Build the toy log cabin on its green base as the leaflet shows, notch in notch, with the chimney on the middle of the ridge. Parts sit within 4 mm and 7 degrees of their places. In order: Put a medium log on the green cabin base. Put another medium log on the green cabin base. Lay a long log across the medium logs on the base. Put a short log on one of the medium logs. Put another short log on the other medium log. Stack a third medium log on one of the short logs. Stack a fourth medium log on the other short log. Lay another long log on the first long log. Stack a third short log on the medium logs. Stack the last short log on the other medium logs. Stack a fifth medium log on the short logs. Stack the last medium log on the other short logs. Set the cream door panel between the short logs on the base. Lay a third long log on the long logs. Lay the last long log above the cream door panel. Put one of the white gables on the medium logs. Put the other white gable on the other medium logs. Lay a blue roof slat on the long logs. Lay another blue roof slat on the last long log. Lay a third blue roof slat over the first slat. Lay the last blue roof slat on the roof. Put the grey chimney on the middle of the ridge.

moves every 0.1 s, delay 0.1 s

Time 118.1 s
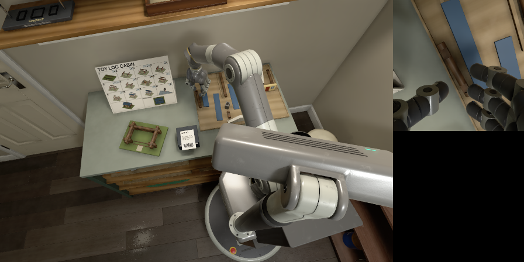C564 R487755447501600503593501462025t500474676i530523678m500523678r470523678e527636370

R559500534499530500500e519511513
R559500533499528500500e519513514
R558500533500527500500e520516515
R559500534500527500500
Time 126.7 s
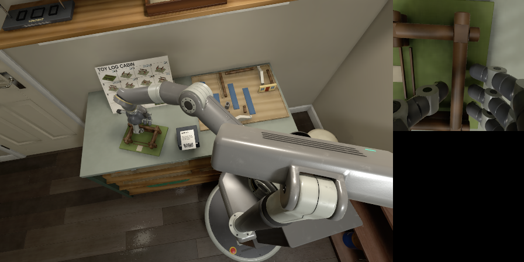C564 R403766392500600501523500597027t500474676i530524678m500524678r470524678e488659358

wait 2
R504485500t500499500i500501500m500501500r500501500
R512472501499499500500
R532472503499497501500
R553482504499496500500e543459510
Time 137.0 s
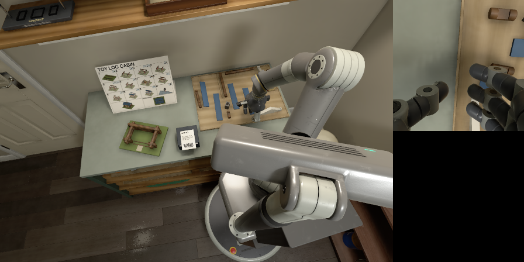C564 R557759399501600501484499599025t500474676i530523678m500523678r470523677e580612343

R489514494
R497510498
R500503500
hold
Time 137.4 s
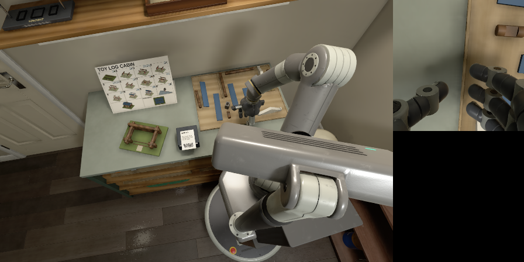C564 R552764397500600500485500599026t500474676i530523678m500524678r470523677e577613347

hold
R500509501
R499519501
R499522501
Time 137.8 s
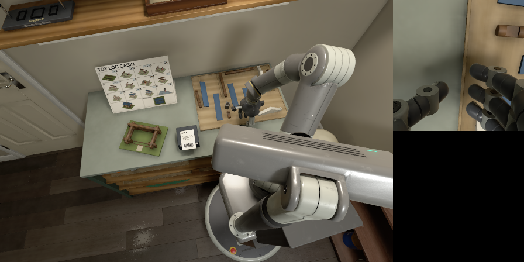C564 R552766397500600500484500599026t500474676i530523678m500524678r470523677e577614348

R500521500
R500520499
R500518500
R500511500
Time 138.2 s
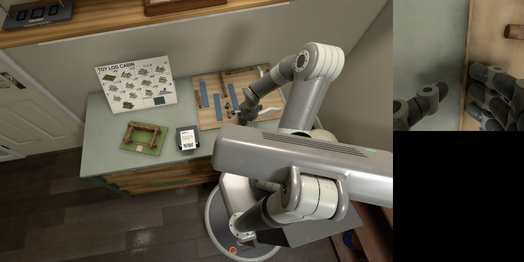C564 R552776397500600499484501599026t500474676i530523678m500524678r470523677e576619356

hold
R501500496
R501500493
R501500491
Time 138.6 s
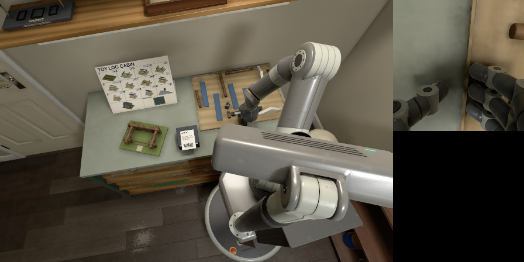C564 R552778396500600500485500599026t500474676i530523678m500524678r470523677e575621358

R501500491i500501500
R501501490i500499500
R502502488m500498500r500498500
R502503487i500496499m500496500
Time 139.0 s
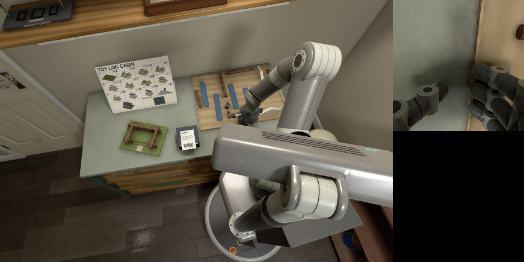C564 R552777394500600501484499599030t500474676i530528679m500527679r470527678e574619357

R502503486i500494499r500495500
R502503486i500493499m500493499r500494500e502500499
R502503486i500492498m500492499r500493499e502500499
R502503486i500491498m500491498r500492498e501500500
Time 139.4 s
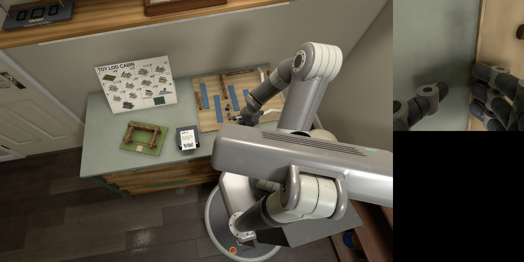C564 R553777390500600502484498599030t500474676i530528679m500527679r470527679e574617355

R502503487r500492498e501500500
R501503491i500492498m500492498e501501501
Ri500494498r500495499e502502502
hold
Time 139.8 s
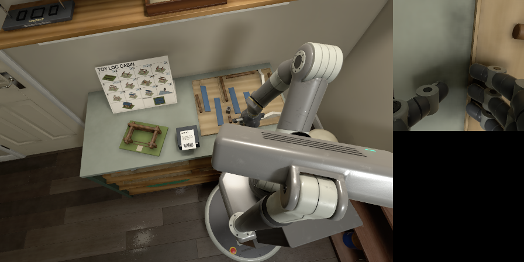C564 R554777387500600501484499599026t500474676i530523678m500523678r470523678e573617354

Rr500496499
R500501497499500500500
R500494501
R499486506m500496499r500497499
R499480508i500500499m500501500r500501500
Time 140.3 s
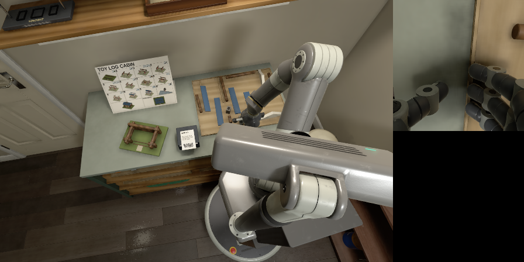C564 R553776387500600501484499599023t500474676i530520677m500520678r470521678e574616353

R499478505i500504501m500504501r500503501
R500478503r500504501
R500481501i500504502
R500489500i500502501
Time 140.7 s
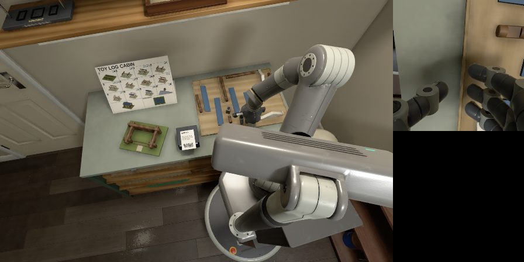C564 R553767389500600501484499599025t500474676i530522677m500522678r470522678e576612345

Rm500501500
hold
hold
R494493508499493500500t500497500i500504500m500504500r500504500
